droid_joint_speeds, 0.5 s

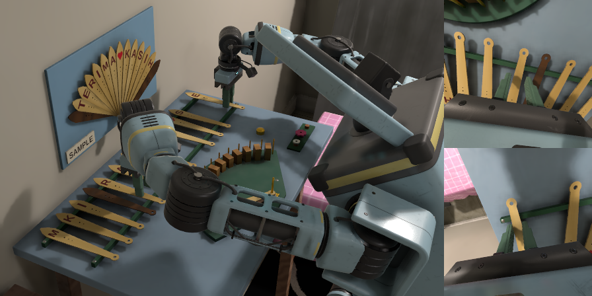R joints 134 43 -93 68 -86 94 -155, 644 -359 830, 0 0 -100, 1 100 0, 18. L joints 138 21 -98 66 102 -90 45, 646 144 843, 0 -1 -100, 0 100 -1, 30. Torso joints 247. Base. Camera 45 1042 1700, 33 -75 -57, -91 -42 3

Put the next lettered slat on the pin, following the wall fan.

[0.19, -0.02, 0.04, 0.35, 0.13, 0.18, 0.16, 0.89, -0.01, 0.00, 0.00, -0.01, 0.00, 0.00, 0.00, 0.73, 0.003, 0.000, 0.000, 0.000]
